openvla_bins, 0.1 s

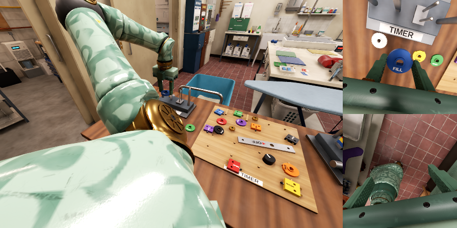R 389 437 -66, 0 78 62, 12 62 -78, 110. L -27 -119 654, 1 75 66, 87 32 -38, 51. Base. Head 83 38. Camera 476, 0 -78 -62

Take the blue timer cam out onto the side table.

128 128 128 128 128 128 255 127 147 137 129 127 127 109 128 128 128 128 128
